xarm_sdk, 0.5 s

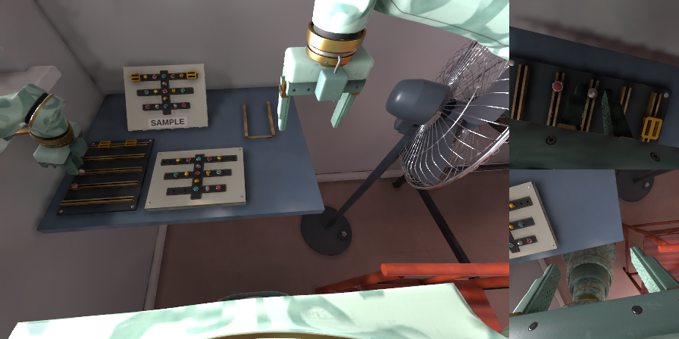R 421 -127 242, 0 0 -100, 0 -100 0, 90. L 507 463 40, 2 33 -94, 100 0 2, 22. Base. Camera 148 -5 505, 55 -4 -83, -8 -100 0
right.set_servo_cartesian([421.2, -127.5, 242.4, 179.9, 0.1, 0.0])
right.set_gripper_position(694)
left.set_servo_cartesian([506.6, 463.3, 39.7, 179.0, -19.3, 90.1])
left.set_gripper_position(171)
base.move(0.0, 0.0, 0.0)

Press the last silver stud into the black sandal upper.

right.set_servo_cartesian([421.1, -127.5, 242.3, 179.9, 0.1, 0.0])
left.set_servo_cartesian([506.6, 463.7, 26.1, 178.9, -19.3, 90.1])
base.move(0.1, -0.1, 0.0)
